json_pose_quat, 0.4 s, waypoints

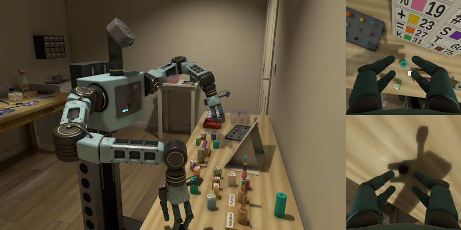R 524 -335 43, 0 0 -100, 83 -56 0, 35, tips 19 -25 131, 19 26 131, -19 26 131, -19 -26 131. L 439 340 167, 32 12 -94, 34 -94 0, 33, tips 19 25 131, 19 -25 131, -19 -25 131, -19 25 131. Base. Camera 826 -926 575, -45 85 -28, 89 46 -1
{"right": {"position": [0.524, -0.335, 0.043], "rotation": [0.000, -0.884, -0.467, -0.003], "gripper": 0.035, "thumb": [0.019, -0.025, 0.131], "index": [0.019, 0.026, 0.131], "middle": [-0.019, 0.026, 0.131], "ring": [-0.019, -0.026, 0.131]}, "left": {"position": [0.439, 0.340, 0.167], "rotation": [0.032, -0.970, -0.169, -0.173], "gripper": 0.033, "thumb": [0.019, 0.025, 0.131], "index": [0.019, -0.025, 0.131], "middle": [-0.019, -0.025, 0.131], "ring": [-0.019, 0.025, 0.131]}, "base": [0.000, 0.000, 0.000]}

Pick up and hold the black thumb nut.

{"right": {"position": [0.525, -0.334, 0.016], "rotation": [0.001, -0.884, -0.468, -0.001], "middle": [-0.019, 0.027, 0.132], "ring": [-0.019, -0.026, 0.132]}, "left": {"index": [0.019, -0.025, 0.132], "middle": [-0.019, -0.025, 0.132], "ring": [-0.019, 0.025, 0.132]}}
